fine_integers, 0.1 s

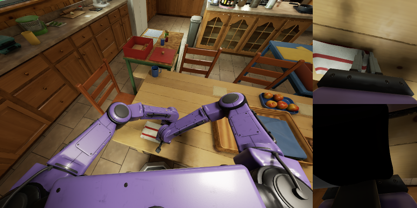R 326 -58 16, 8 7 -99, -33 -94 -9, 24. L 421 -99 14, -2 9 -100, -35 -93 -8, 20. Base. Camera 120 -5 785, 57 -4 -82, -6 -100 0
32601,-5779,1553,-30144,5224,-1094,2382,42103,-9881,1425,-30034,5395,531,2000,0,0,0

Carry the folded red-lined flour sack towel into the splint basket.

32851,-5302,1343,-30156,5231,-959,1582,42350,-9314,1211,-29952,5376,561,1200,1,0,3
